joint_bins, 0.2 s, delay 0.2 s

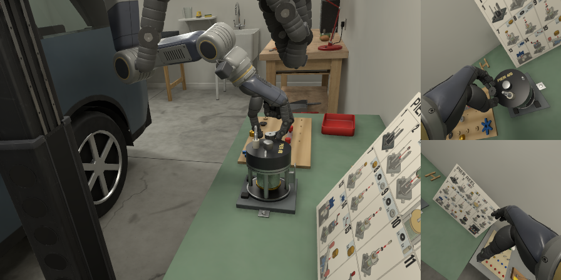R joints 92 49 -53 120 60 -100 1, 369 -393 1248, 0 0 -100, 100 0 0, 96, tips 15 -12 123, 21 106 124, 4 106 125, -13 107 122, -28 104 102. L joints -31 6 -3 92 -18 -66 30, 448 17 993, -1 0 -100, -100 9 1, 28, tips 15 -25 124, 24 -68 126, 6 -68 125, -10 -40 62, -22 -40 54. Torso joints 817. Base. Camera 389 -649 1288, -11 90 -42, 99 8 -8

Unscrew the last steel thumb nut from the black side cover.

128 128 128 128 128 128 128 255 128 128 128 128 128 128 128 128 128 128 128 128 128 128 128 145 138 134 117 186 113 28 74 128 128 128 128 128 128 128 128 128 128 128 129 128 128 129 128 128 128 128
